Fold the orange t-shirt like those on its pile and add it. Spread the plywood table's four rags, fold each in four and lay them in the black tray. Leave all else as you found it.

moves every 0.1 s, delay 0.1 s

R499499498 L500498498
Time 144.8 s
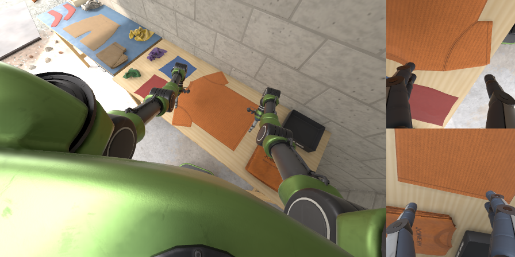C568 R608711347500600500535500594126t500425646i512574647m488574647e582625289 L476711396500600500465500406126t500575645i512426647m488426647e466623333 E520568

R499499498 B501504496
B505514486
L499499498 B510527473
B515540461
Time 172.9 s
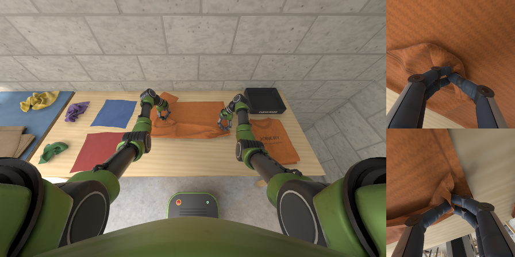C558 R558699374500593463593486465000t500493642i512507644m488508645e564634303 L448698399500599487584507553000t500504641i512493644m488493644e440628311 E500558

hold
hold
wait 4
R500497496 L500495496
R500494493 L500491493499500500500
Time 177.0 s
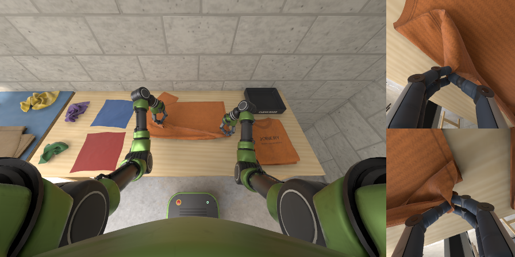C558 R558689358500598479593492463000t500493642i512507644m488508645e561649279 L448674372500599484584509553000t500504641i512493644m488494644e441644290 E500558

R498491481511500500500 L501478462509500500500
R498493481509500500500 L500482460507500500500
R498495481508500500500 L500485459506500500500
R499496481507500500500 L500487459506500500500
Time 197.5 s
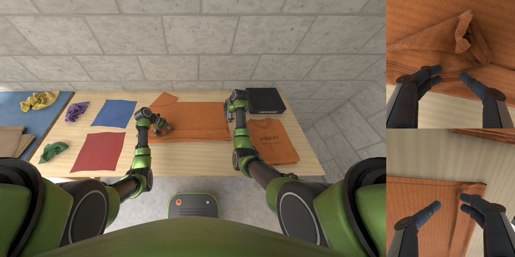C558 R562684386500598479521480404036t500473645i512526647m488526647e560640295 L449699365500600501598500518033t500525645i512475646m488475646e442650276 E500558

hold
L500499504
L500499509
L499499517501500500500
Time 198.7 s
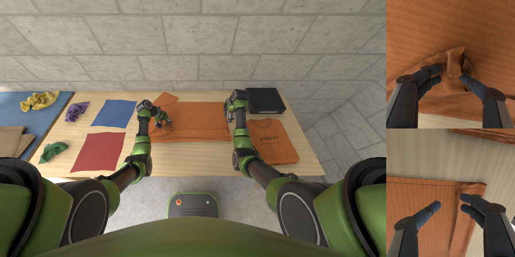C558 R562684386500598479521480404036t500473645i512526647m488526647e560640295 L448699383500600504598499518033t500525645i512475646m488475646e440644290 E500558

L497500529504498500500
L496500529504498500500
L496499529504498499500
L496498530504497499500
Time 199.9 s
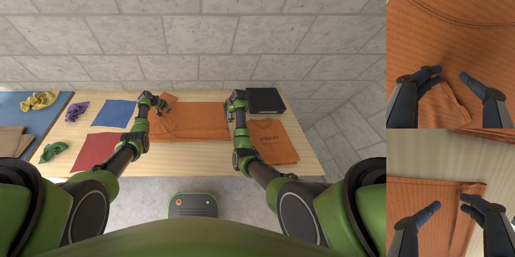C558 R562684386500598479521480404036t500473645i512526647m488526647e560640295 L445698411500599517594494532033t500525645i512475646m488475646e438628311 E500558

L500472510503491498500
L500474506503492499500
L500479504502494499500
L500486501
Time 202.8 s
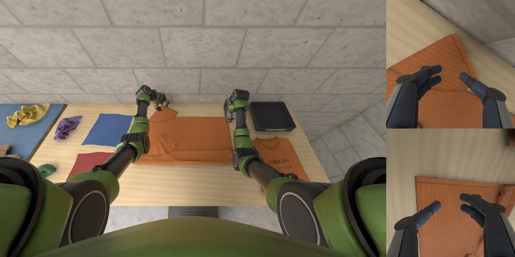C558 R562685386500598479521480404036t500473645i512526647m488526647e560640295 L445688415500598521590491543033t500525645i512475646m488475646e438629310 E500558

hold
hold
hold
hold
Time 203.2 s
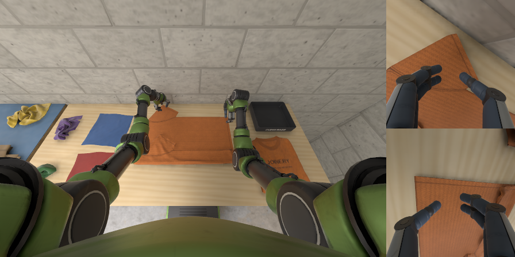C558 R562684386500598479521480404036t500473645i512526647m488526647e560640295 L445687416500598521590491543033t500525645i512475646m488475646e438629310 E500558

hold
hold
R500498498e500503503 L500498498e500502502
Re500506503 Le500507502
Re500511504 Le500512502
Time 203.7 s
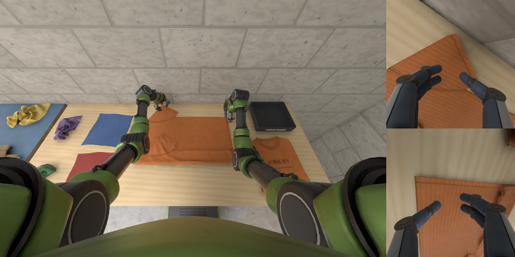C558 R562684386500598479521480404036t500473645i512526647m488526647e560640295 L445687415500598521590491543033t500525645i512475646m488475646e438629310 E500558

Re500513506 Le500515502
Re500516507 L500498499e500518502
Re500519508 L500498499e500521503
R500498499e501521508 Le500523503
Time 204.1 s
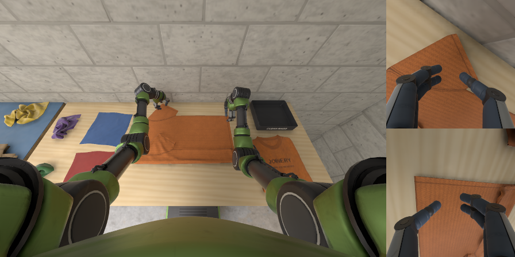C558 R562680386500598479521480404036t500473645i512526647m488526647e560640296 L445682415500598521590491543033t500525645i512475646m488475646e438629310 E500558

Re501521509 Le500524504
Re501521510 Le500523505
Re501521510 Le500523505
Re501521510 Le500523506
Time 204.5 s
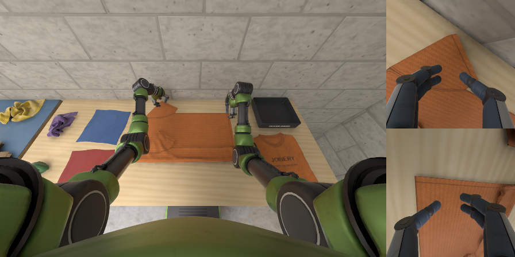C558 R562671386500598479521480404036t500473645i512526647m488526647e560639298 L444674415500598521590491543033t500525645i512475646m488475646e438629310 E500558

Re501520511 Le499522506
R500499499e501519510 L500499499e499520506
R500500499e501516509 Le499517506
Re501513508 Le500514505
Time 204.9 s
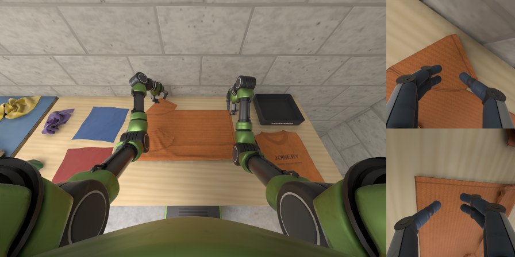C558 R562662386500598479521480404036t500473645i512526647m488526647e560637300 L445665415500598521590491543033t500525645i512475646m488475646e438628311 E500558

Re500510507 Le500511505
L500500499
hold
hold
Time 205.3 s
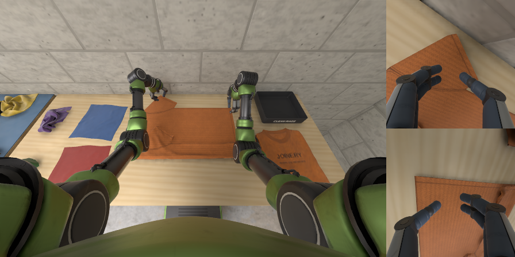C558 R562657386500598479521480404036t500473645i512526647m488526647e560635302 L445660415500598521590491543033t500525645i512475646m488475646e438627312 E500558

hold
R500502501 L502501500499497500500
R501504504501500500500i500499500m500499500 L503502502497493500500
R501507508502500500500i500499500 L506504504495488500500
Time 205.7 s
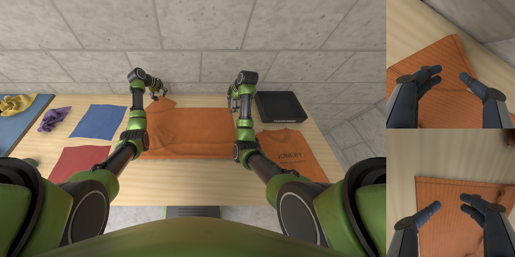C558 R562657386500598479521480404036t500473645i512526647m488526647e560635302 L445660416500598520589491544033t500525645i512475646m488475646e438626312 E500558

R502509512503500500500i500499500 L507506506494484500500
R502510514504500499500i500501500 L509507507493481500500
R502511515504500499500i500499500 L509508508493480500500
R502511515504500499500t500501500i500500501 L509507509493479500500
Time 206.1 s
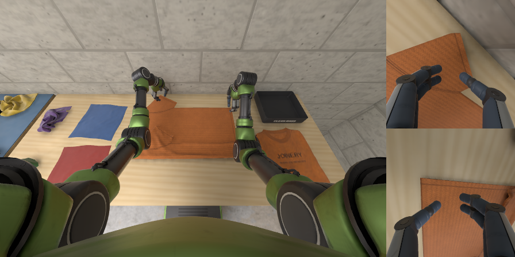C558 R563660390501598482521482404035t500473645i512525647m488525647e560635303 L447662418497599513580494559033t500525645i512475646m488475646e440624314 E500558

R502511515504500500500i500499500 L509507508492479500500
R502511515504500500500i500500499 L509508508492479500500
R502511514504500500500i500499499 L509507508492480500500
R502511514504500499500 L509508508493480500500
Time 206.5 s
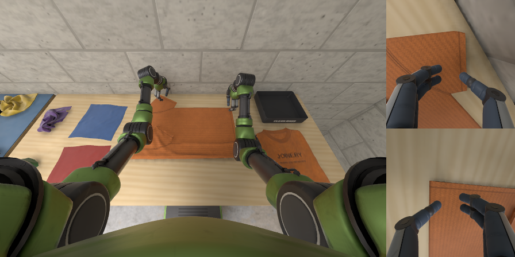C558 R564663395501599486521486403034t500474645i512524646m488525647e561634304 L449665420495600503565501576033t500525645i512475646m488475646e443620318 E500558

R502511514505500499500 L509507508493480500500
R501509513 L507506507494482500500
R501507510503500500500 L506504505495486500500
R500504506502500500500 L504502502497491500500
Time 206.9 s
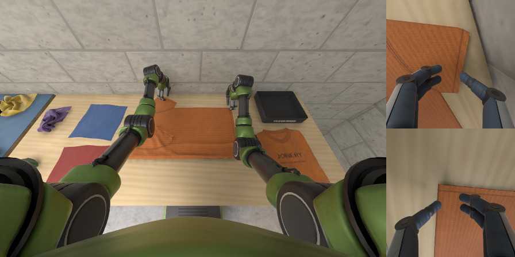C558 R564667400502599490521490403034t500474645i512524646m488525647e561633305 L452667423496600494548507588033t500525645i512475646m488475646e446613323 E500558

hold
R500500500
hold
hold
R500502499 L500502499
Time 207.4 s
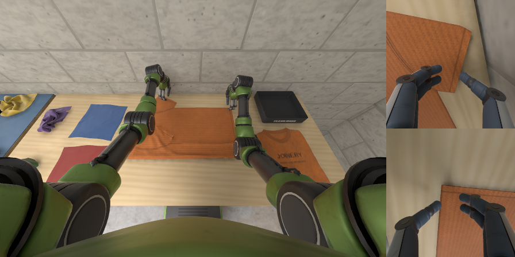C558 R564668401502600491521491403034t500474645i512524646m488525647e561633305 L453668423496600492542509590033t500525645i512475646m488475646e447610325 E500558

R500505500 L500505500
R499509500 L501509501
R499512501 L501512501
R499514501 L502515502
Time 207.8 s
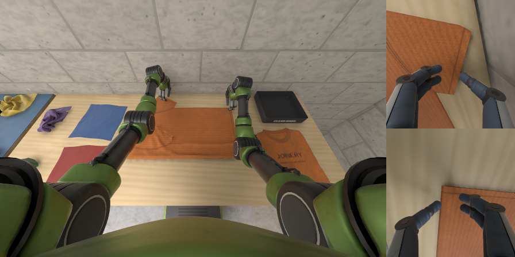C558 R564670402502600491520491403034t500474645i512524646m488525647e561633305 L453670424496600492542509590033t500525645i512475646m488475646e447610325 E500558

R499515501 L502516502
R499514501 L502514501
R499511501 L501510500
hold
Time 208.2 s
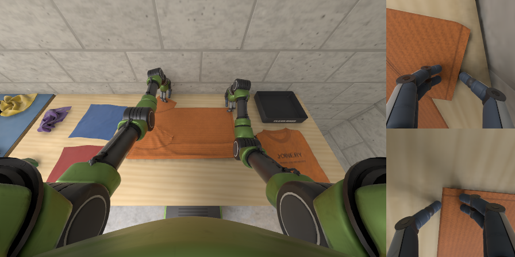C558 R564675402502600491520491403034t500474645i512524646m488525647e560633305 L453675425496600492543509590033t500525645i512475646m488475646e447606327 E500558

L500503498
Ri500500501 Lt500502501
Rt500499501
hold
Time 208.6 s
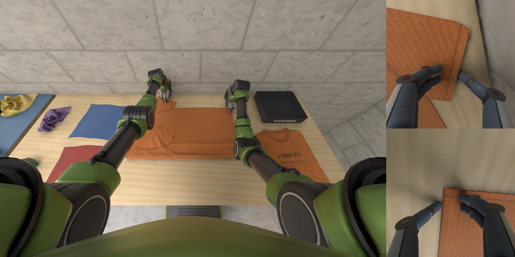C558 R564675403502600492520492402033t500475645i512525647m488525647e560633305 L454675426496600493543508590032t500524645i512475646m488475646e447605329 E500558

Rt500498501 Lt500503501
Rt500501501i500498500m500497500 Lt500500501i500503500m500503500
R500503497t500503499i500495498m500496499 Lt500497499i500504499m500504499
Rt500510497i500491497m500492498 L499503496t500490497i500508498m500508498
R500503496t500517494i500486496m500487496 L498502495499500500500t500483494i500513496m500513496
R500502495t500517494i500487496m500487496 L498501494t500482494i500513496m500513496
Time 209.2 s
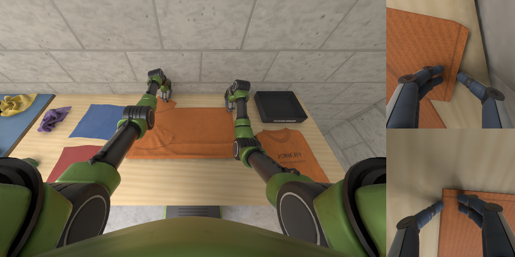C558 R564675403502600492521492402021t500481643i512518645m488520645e560633305 L454675426496600493543508590021t500518643i512481645m488481645e447605328 E500558

Rt500518492i500485495m500485495 L498499494t500482493i500515495m500515495
R500499496t500513495i500487496m500487496 Lt500487495i500512496m500512496
R500499496t500509497i500490497 L499499495t500491497i500510497m500510497
R500499496t500509497i500490497m500491498 L499499496i500510497
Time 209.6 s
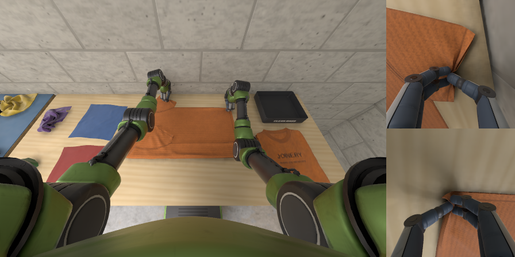C558 R564676402502600491521491403000t500495639i512508642m488508642e560634304 L453676425496600492543509590000t500502638i512492642m488493642e447607327 E500558

R500500496t500511496i500489496m500490497 L499499496t500492497i500511497m500509498
Rt500511495 L499499496t500491496i500511496m500509497
R500500497t500512494i500488495m500489495 L499499495t500490495i500512495m500510496
R500500496t500513494i500487495m500488495 L499499495t500489495i500512495m500511496
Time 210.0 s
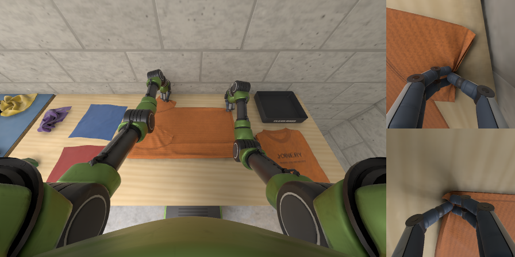C558 R564676401502600491521491403000t500495640i512507643m488508643e560634303 L453676424496600492543509590000t500502639i512493644m488495643e447608326 E500558

L499499495i500513495
R500500496 L499499496t500488494i500513494m500511495
R500500497t500514493i500487494m500487495 Li500514494m500511495
Ri500486494 Lt500487493
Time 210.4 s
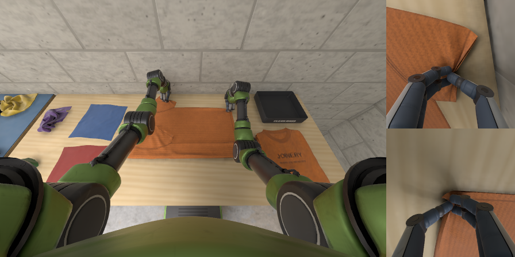C558 R564676400502600491521491403000t500495641i512507644m488507644e560635303 L453676423496600492543509590000t500502640i512493644m488496643e446610325 E500558

Rm500487494
Lm500512494
Rt500515492i500486493m500487494 Li500514493
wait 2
R500498498501500500500 L500495496501500500500
R500495497502500500500 L500488494502499499500
R500490494504500500500 L500480489504499499500
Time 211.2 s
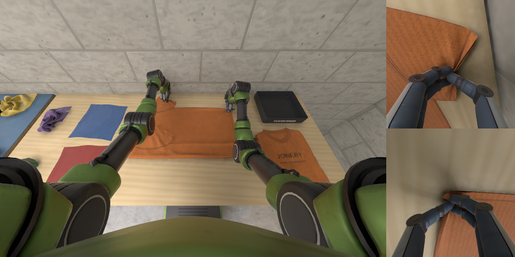C558 R564675400502600492521491402000t500495641i512506644m488507644e560635302 L453675423496600492543508590000t500502640i512494645m488496644e446611325 E500558

R500486492506500501500 L501473485505498499500
R500484490507500501500 L501469481505498499500
R500483490507500501500 L501468479505498498500
R500485489506500501500 L501469477505498498500
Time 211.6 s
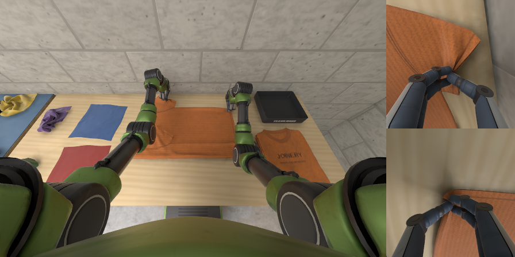C558 R564672398501600498521498402000t500495641i512506644m488507644e560638299 L453667419497600498541503591000t500502640i512494645m488496643e446620318 E500558

R500485489506500501500 L501471475505498498500
R500487487506500501500 L501472474506498499500
R500487487507500500500 L501473473506498499500
R500488486507500500500 L502473471506497499500
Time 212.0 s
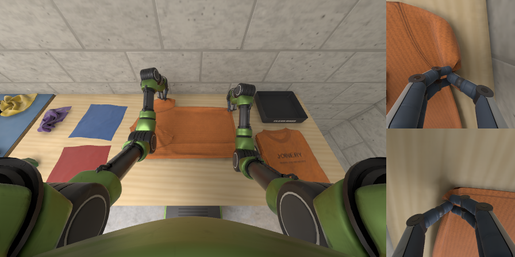C558 R564667394500600505521505402000t500495641i512506644m488507644e560642293 L453657411499600505539496592000t500502640i512494645m488496643e446630309 E500558

R500488487507500500500 L502474470506497499500
R500490486507500500500 L501476470506498499500
R501490486507500500500 L501477470506498500500
R501491486507500500500 L500479469506498500500
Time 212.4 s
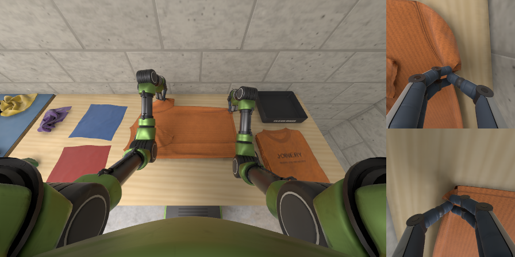C558 R564664391500599512521512403000t500495641i512506644m488507644e560644289 L454650403500599511536490593000t500502640i512494645m488496643e446635304 E500558

R500491486506500500500 L501479468506498500500
R500492486506500500500 L501481466506498499500
R500493485506500500500 L501482466506498499500
R500494485507500500500 L500485465506498499500
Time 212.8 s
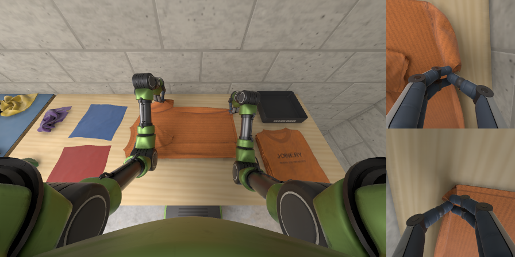C558 R564661387500598519521519404000t500495641i512506644m488507644e560647283 L454644394500598518534483592000t500502640i512494645m488496643e446640297 E500558

R500495484507500500500 L500487464507497500500
R499496483507500500500 L500492463507497500500
R500498482508500500500 L501497462508497500500
R500500482508500500500 L501502462508498499500
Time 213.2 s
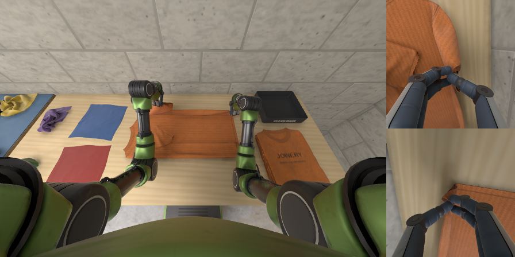C558 R564660383500596527521526406000t500495641i512506644m488507644e559650276 L454640383500597525531476592000t500502640i512494645m488496643e447645288 E500558

R500502482508500500500 L501506462509498499500
R500503482508500500500 L501510463508498499500
R500504482508500500500 L501513464508498499500
R500504482508500500500 L501515465508497499500
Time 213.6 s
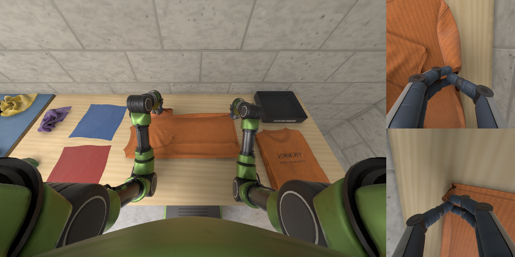C558 R564661378500594535521534408000t500496641i512506644m488507644e559653266 L454642372500594534529467590000t500501640i512494645m488497643e447651273 E500558

R500505482508500500500 L501516466509497499500
R500506482508500500500 L500517466509497499500
R500506483508500500500 L500518466509498499500
R500506483508500500500 L500518467508498499500
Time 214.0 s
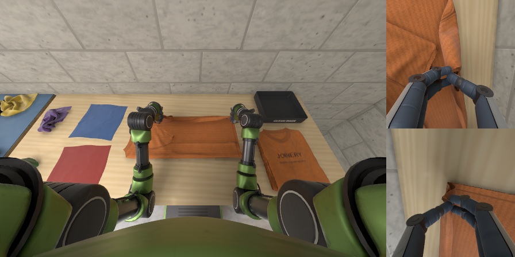C558 R564663372500590544521543412000t500496641i512506644m488507644e557655254 L454648360500590544525457587000t500501640i512494645m488497643e446656250 E500558

R500506484508500500500 L501519467508498499500
R500508484508500500500 L501521468508499499500
R500509485508500500500 L500522469508499499500t500488494
R500509485507500500500 L500523470507499499500
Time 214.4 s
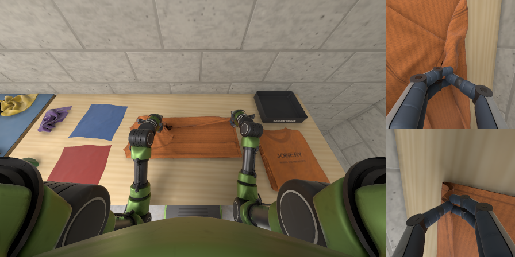C558 R564665368500586551521549416000t500496641i512506644m488507644e556656246 L454654352500586551524451584000t500500639i512497643m488497643e445655235 E500558

R500509486507500500500 L500525472507499499500t500509506i500497503m500497503
R500510487507500500500 L500526473507499499500t500507506i500499503m500498503
R500511487507500500500 L500527474507499500500t500505505m500500502
R500510489506500500500 L500524478506499500500t500498499i500504498m500504498
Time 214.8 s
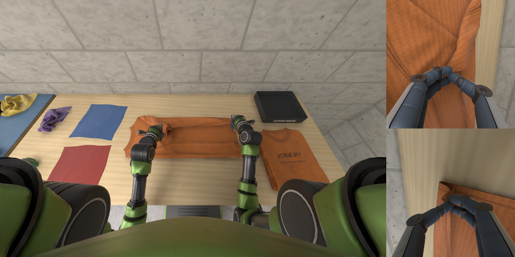C558 R564668364500582557521556420000t500496641i512506644m488507644e555655237 L454662344501582557522444580000t500505644i512494646m488494646e443652218 E500558

R500508491505500500500 L500519482505499500500t500486492i500512494m500512494
Lt500479487i500518491m500517491
R500502497 Lt500486493i500512495m500511495
Lt500494498i500506498m500506498
